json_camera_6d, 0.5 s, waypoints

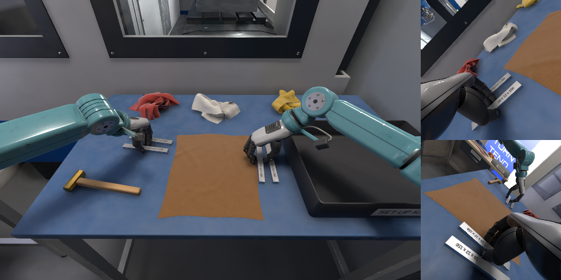R 148 58 584, 0 73 68, -99 -8 9, 18, tips 16 29 124, 23 63 125, 3 62 125. L -208 21 626, -1 73 68, -18 67 -72, 17, tips 15 -30 124, 20 -62 125, 4 -63 124. Base. Head 0 43. Camera 457, 0 -73 -68
{"right": {"position": [0.148, 0.058, 0.584], "rotation": [-0.120, 0.680, -0.723, -0.993, -0.082, 0.087], "gripper": 0.018, "thumb": [0.016, 0.029, 0.124], "index": [0.023, 0.063, 0.125], "middle": [0.003, 0.062, 0.125]}, "left": {"position": [-0.208, 0.021, 0.626], "rotation": [0.983, 0.130, -0.128, -0.182, 0.667, -0.722], "gripper": 0.017, "thumb": [0.015, -0.030, 0.124], "index": [0.020, -0.062, 0.125], "middle": [0.004, -0.063, 0.124]}, "base": [0.000, 0.000, 0.000], "head": [-0.001, 0.749]}

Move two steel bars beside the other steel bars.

{"right": {"position": [0.148, 0.050, 0.576], "rotation": [-0.112, 0.680, -0.724, -0.994, -0.076, 0.081], "gripper": 0.020, "thumb": [0.015, 0.027, 0.124], "index": [0.023, 0.062, 0.125], "middle": [0.003, 0.063, 0.125]}, "left": {"position": [-0.208, 0.011, 0.619], "rotation": [0.983, 0.123, -0.134, -0.182, 0.668, -0.721], "gripper": 0.019, "thumb": [0.015, -0.031, 0.124], "index": [0.020, -0.062, 0.125], "middle": [0.004, -0.066, 0.125]}, "base": [0.000, 0.000, 0.000], "head": [-0.003, 0.749]}
